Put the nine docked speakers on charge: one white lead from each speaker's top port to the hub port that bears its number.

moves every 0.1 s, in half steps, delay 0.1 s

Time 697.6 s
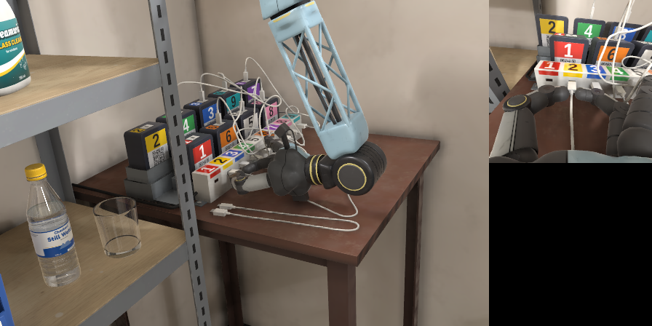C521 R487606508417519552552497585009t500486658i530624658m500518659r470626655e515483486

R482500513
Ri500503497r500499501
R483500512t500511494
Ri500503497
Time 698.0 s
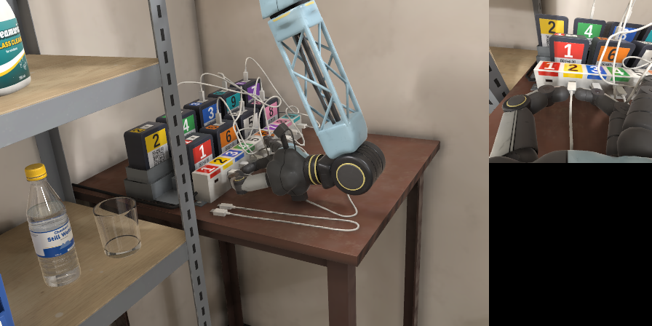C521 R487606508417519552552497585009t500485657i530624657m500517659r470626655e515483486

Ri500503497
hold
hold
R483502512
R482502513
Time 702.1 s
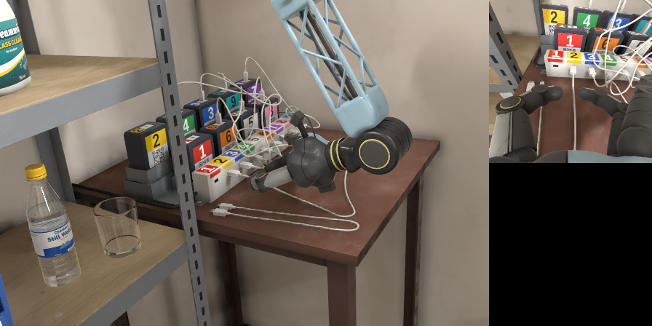C521 R500603498423535553555496583024t500475658i530622659m500523660r470625657e512474485

hold
R502494487494500499500
R500486478486500497500
R499484475476502495500
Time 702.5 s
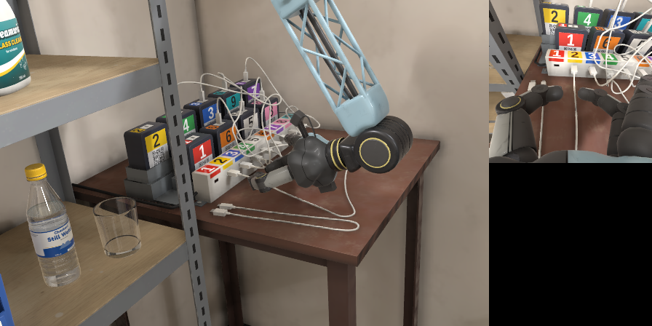C521 R500602496423536552555498583024t500475658i530622659m500523660r470625657e512473485

R496486480468504493500
R496490482463502488500
R493492483463502484500e513414522
R490494479465500480500e511408514
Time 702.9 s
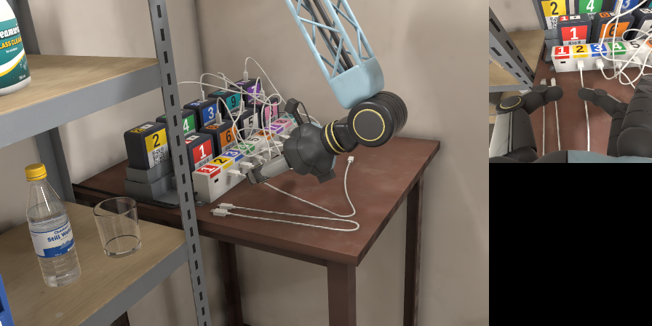C521 R500600492426551544557512581024t500475658i530622659m500523660r470625657e514461490

R487494480469498478500e510406507
R487496480477498471500
R485496481485498463500
R482498478491500460500
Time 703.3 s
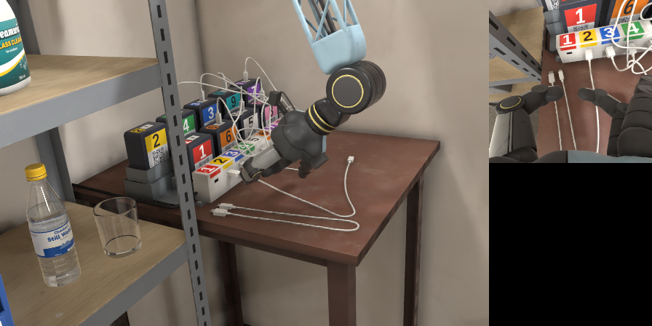C521 R498600488437570533560517578024t500475658i530622659m500523660r470625657e516444491

R481500479498500459500
R482502482503500459500
R481502484507502459500
R479506480509504464500
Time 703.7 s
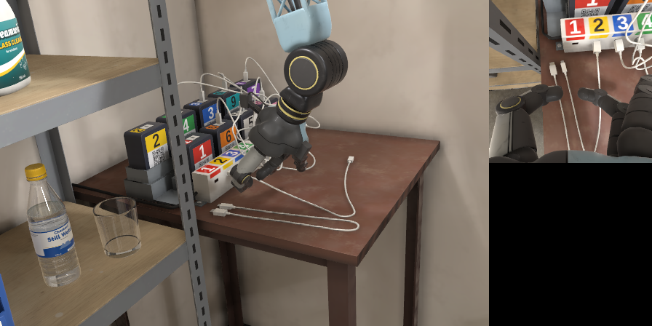C521 R494600484461586533563499578024t500475658i530622659m500522660r470625657e509427472

R474510476508504470500e452486362
R469516473505502480500
R468518475
R480514486
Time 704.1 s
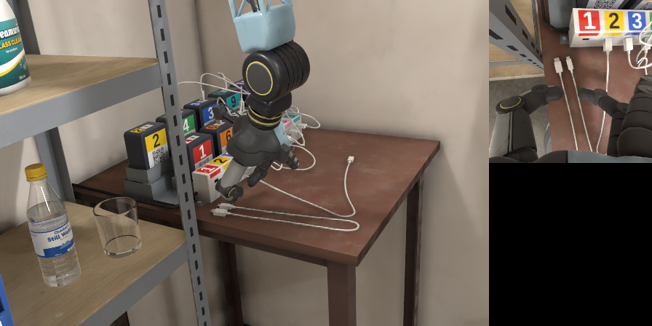C521 R490603479474589536563488576024t500475658i530622659m500522660r470625657e503425455

R493506496
hold
hold
hold
R488512505
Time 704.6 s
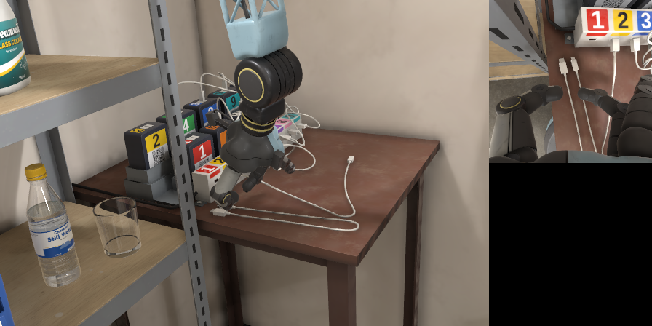C521 R488604478474589537563487576024t500475658i530622659m500522660r470625657e501427450

R477524511
R466534514
R463536515
R474536512
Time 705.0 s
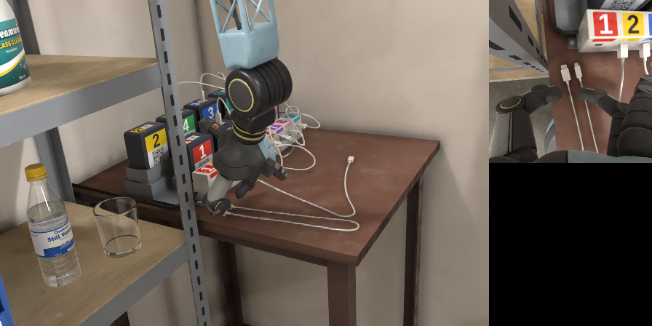C521 R482610480474589537563487576024t500475658i530622659m500522660r470625657e500433450

R485530508
R494524504
R496516503
hold
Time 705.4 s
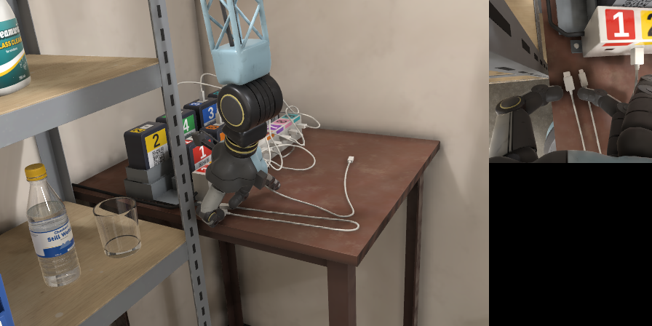C521 R480615481474589537563487576023t500476657i530622659m500522660r470625657e499438451

hold
R502504501t500499501
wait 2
Rt500501501i500502498m500496500
Rt500505501m500495500
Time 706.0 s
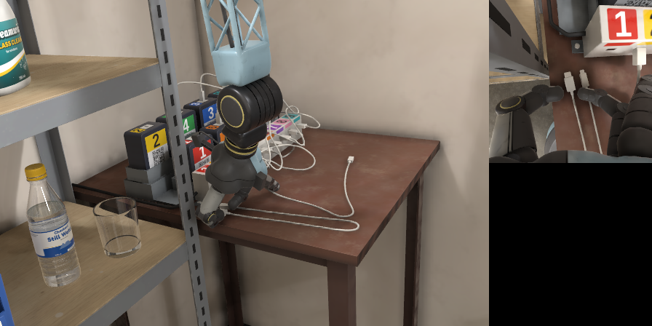C521 R480615481474589537563487576023t500476657i530622659m500522660r470625657e499438451

Rt500508501m500495500
Rt500503501m500495500
Rt500502501m500495500
Rt500502501i500503497
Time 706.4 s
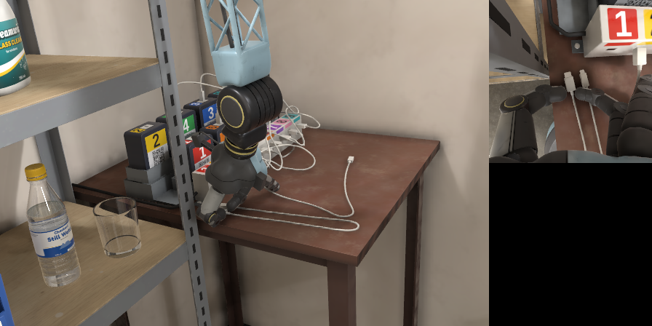C521 R480615481474589537563487576012t500482657i530622660m500517660r470625657e499438451

Rt500498500m500499499
Rt500502499i500501499m500494497r500497503
Rt500503498i500499500m500492496r500495504
Ri500498501r500494505
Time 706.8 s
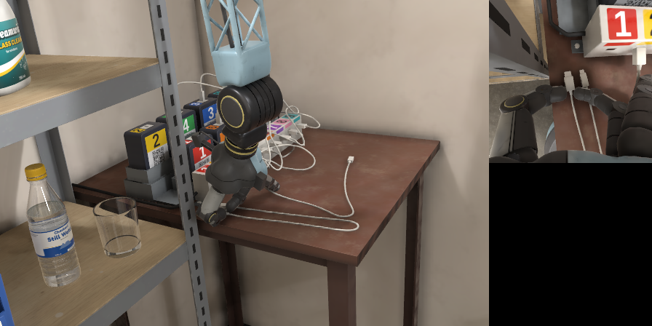C521 R480615482474589537563487576010t500482657i530621660m500515660r470625657e499438451

Ri500498501m500492497
Rt500504498i500499500m500491496r500494505
Rt500505498r500493505
Rt500506498i500501500m500490495
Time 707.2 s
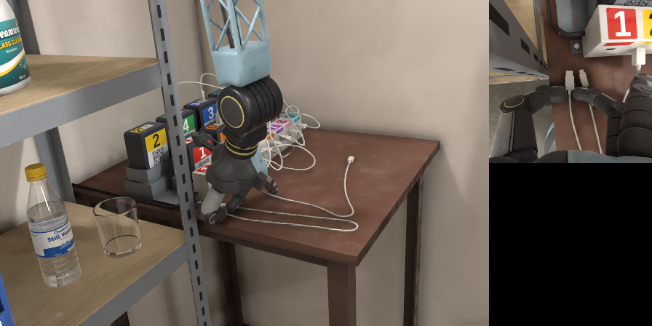C521 R480615482474589537564487576009t500482657i530616664m500514660r470617663e499438451

Rt500507497m500489494
Ri500499500m500488494r500495503
Rt500508497i500497502m500487493r500494504
Rt500508496i500493505r500493504
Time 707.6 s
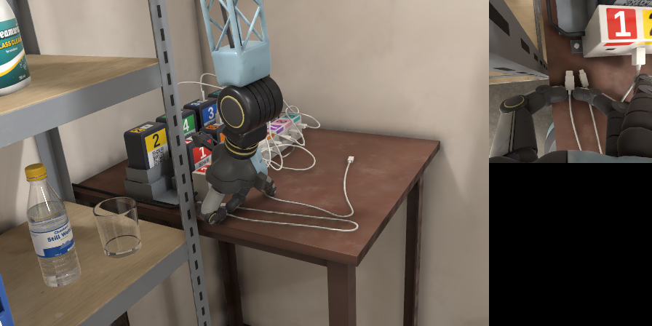C521 R480615482474589537563487576009t500482657i530617663m500514660r470612666e499438451

Rt500509496i500492505m500486492r500493505
Ri500492505m500485491r500492505
R501494498t500510495i500492505m500484491
R504486497i500492505m500483490r500494503
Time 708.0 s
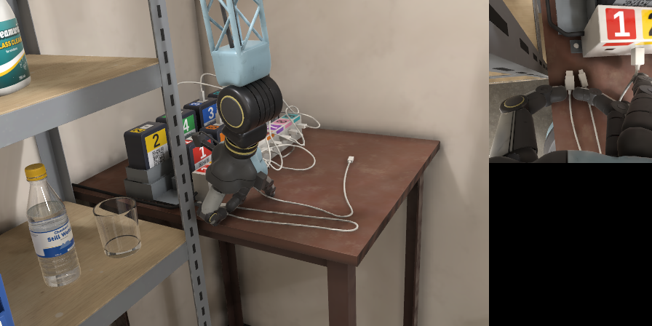C521 R480615482475589537563486576009t500482658i530612666m500514660r470609669e499438450

R506474496t500511494i500492505m500482490r500494503
R510464498i500492505r500496502
R509464500t500512493i500492504m500481489
R510474503t500513493i500494503m500480488r500497502
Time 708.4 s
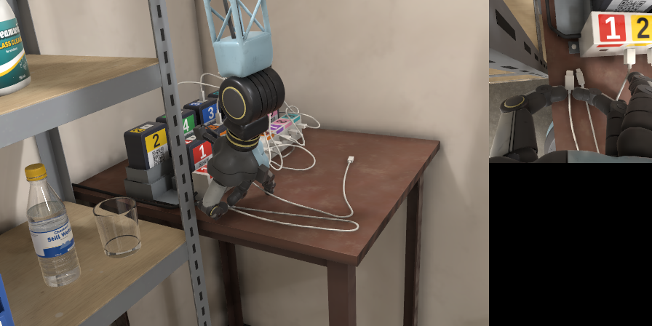C521 R481611482474589537563487576008t500482658i530606670m500513660r470603672e500434451

R505486503t500512493i500494503m500482489r500495503
Rt500508496i500493503m500487493r500493503
Ri500494503m500488494
hold
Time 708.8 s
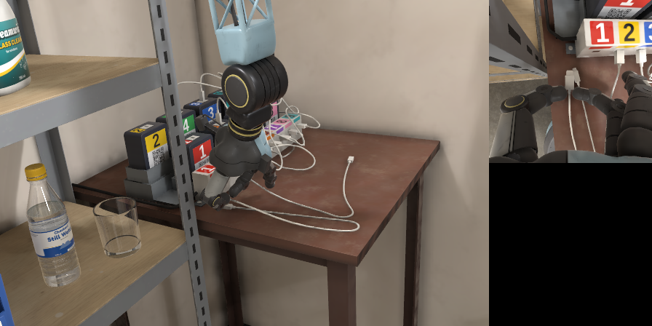C521 R482607482474589537563487576008t500482658i530597675m500513661r470597675e501430452

hold
hold
Ri500513493r500511494
Rr500513493
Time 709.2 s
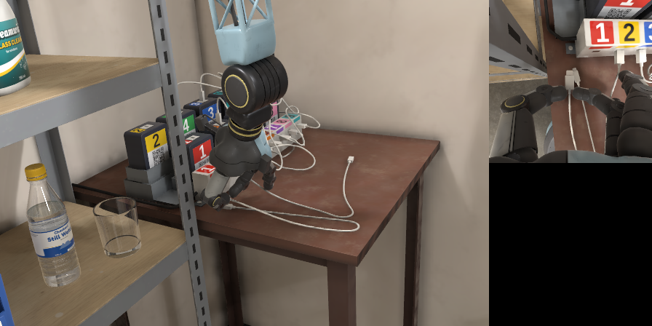C521 R482607482474589537563487576008t500482659i530595676m500514661r470595676e501430452

Ri500513493r500513493
Ri500513492r500513492
Ri500513491r500513491
Ri500512491r500512492
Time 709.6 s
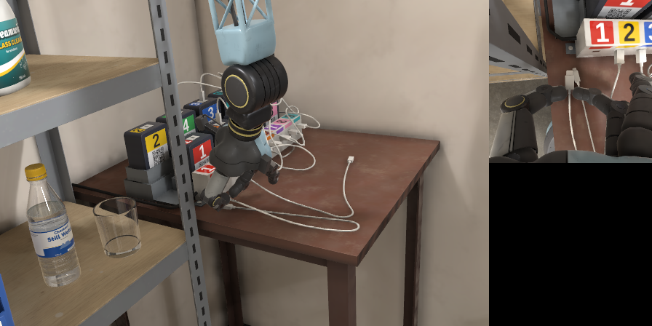C521 R482607482474589537563487576008t500482659i530614665m500514661r470613665e501430452

Ri500511491r500508494
Rr500506495
hold
hold
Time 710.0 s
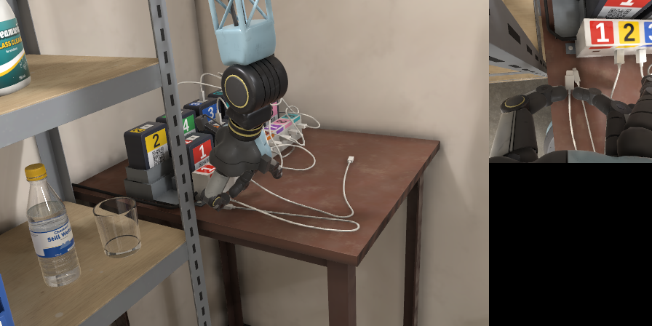C521 R482607482474589537563487576008t500482659i530624657m500514661r470622659e501430452

Rt500504498i500499501m500495497
Rt500506497i500495504m500491495r500498502
Rt500508496i500493506m500488493r500495504
Ri500492506r500492506
Ri500492506r500492506
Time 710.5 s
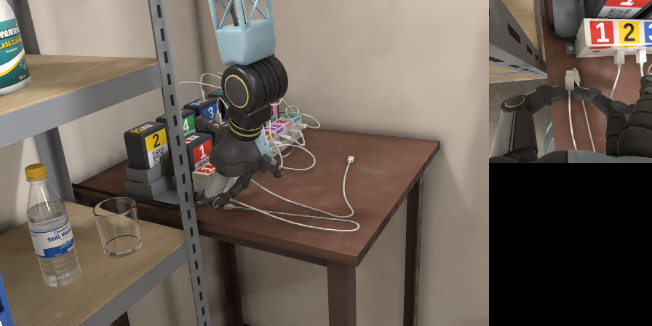C521 R482607482474589537563487576008t500482659i530621660m500514661r470621659e501430452

Ri500492506r500492506
Ri500492505r500492505
Ri500492505r500492505
Ri500492505r500492505
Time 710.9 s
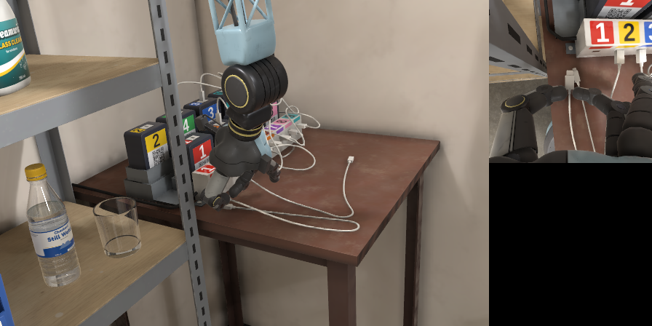C521 R482607482474589537563487576008t500482659i530610667m500514661r470610667e501430452

Ri500511492r500509494
Rr500512492
Rr500512491
Ri500508494r500508494
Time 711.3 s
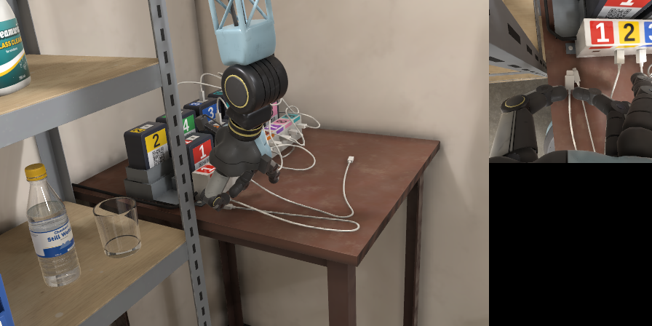C521 R482607482474589537563487576008t500482659i530615664m500514661r470614665e501430452

Rr500505496
Ri500504497r500503498
Ri500504497r500503498
hold
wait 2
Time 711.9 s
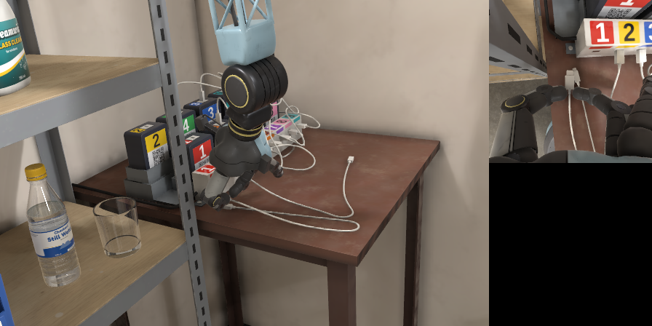C521 R482607482474589537563487576008t500482659i530626656m500514661r470624657e501430452

R504492504
R508482506
R512472513492502498500
R514468516483506494500
R518468522472510488500
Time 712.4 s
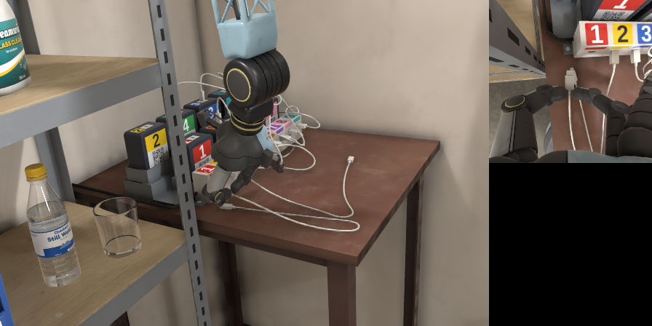C521 R484603483475591534564489576008t500482659i530626656m500514661r470624657e504424457

R517470524467510486500
R515472528466510483500
R515478532468510479500
R505486538472512475500
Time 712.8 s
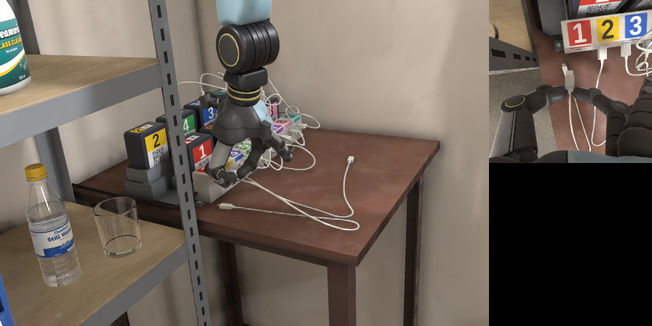C521 R488598488487598516568497573008t500482659i530626656m500514661r470624657e511415470

R496494543475512470500
R481502542480512468500
R472506538486512466500e458560437
R467504530491510473500e465560449
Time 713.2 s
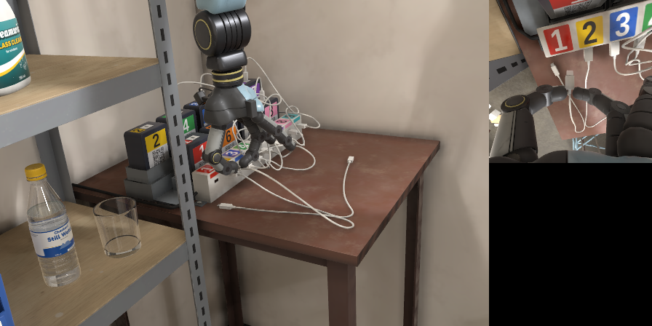C521 R487597496507600501574494567008t500482659i530626656m500514661r470624657e506422461

R468500524496506482500e478542467
R475494519499502497500e494516495
R480492513501500507500e506492514
R483490512504498513500
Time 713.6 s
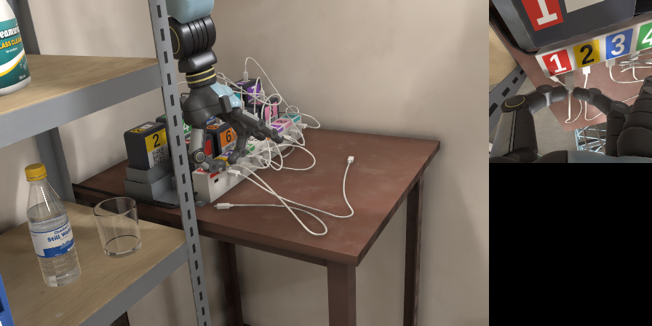C521 R482597500516599497576490565008t500482659i530626656m500514661r470624657e504427459

R486492511506498514500
R488496505508500511500
R491498504509500509500
hold
